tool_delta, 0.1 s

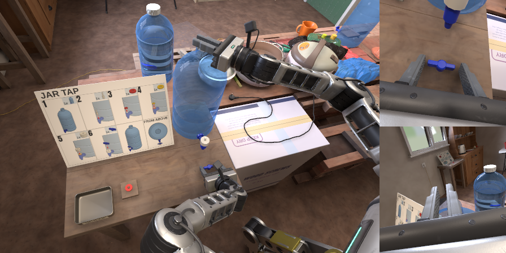R 54 344 546, -85 1 52, 52 0 85, 14. L 143 744 315, -22 64 74, 96 0 28, 62. Base. Camera 759, 7 82 56, 100 -8 0

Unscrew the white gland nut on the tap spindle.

R481501506500499500501 L498497504500499500499 B500500500
